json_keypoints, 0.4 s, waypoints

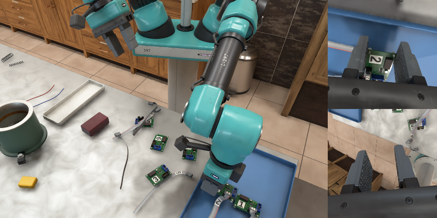R 648 -95 1082, 25 46 -85, -1 -88 -48, 34. L 846 157 847, 2 -12 -99, -93 37 -6, 39. Camera 1184 95 1395, -72 -13 -68, -16 99 -1
{"right": {"points": [617.8, -151.0, 1183.7, 648.5, -71.5, 1095.0, 648.1, -119.0, 1068.9]}, "left": {"points": [844.2, 171.6, 965.8, 819.2, 167.6, 844.9, 873.8, 145.9, 848.6]}}

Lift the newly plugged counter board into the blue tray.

{"right": {"points": [618.0, -150.9, 1183.6, 648.7, -71.4, 1094.9, 648.3, -118.9, 1068.8]}, "left": {"points": [843.8, 169.6, 939.4, 818.8, 165.4, 819.9, 861.4, 148.4, 820.4]}}
